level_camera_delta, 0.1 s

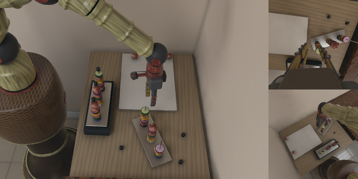R 90 946 637, 1 100 0, 13 0 -99, 42. Base. Camera 1138, 1 81 58, 100 -1 0

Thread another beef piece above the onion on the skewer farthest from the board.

R491514554501507500500 B500500500
